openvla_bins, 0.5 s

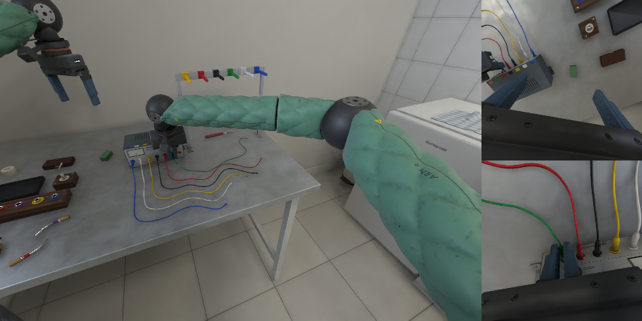R -256 -18 746, -11 64 76, -92 22 -32, 8. L -492 -187 602, 0 81 59, -97 -16 21, 110. Camera 465, 0 -81 -59

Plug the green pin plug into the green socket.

127 126 130 128 128 128 0 128 128 127 128 128 128 255
